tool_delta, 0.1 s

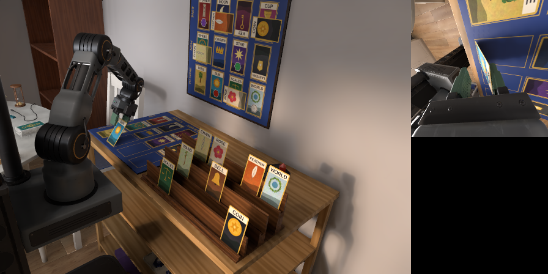R -350 537 1201, -32 91 -27, 68 42 60, 39. Base. Camera 635, 3 44 90, 100 -6 0

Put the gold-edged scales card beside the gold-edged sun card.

R499510500500500500540 B500500500
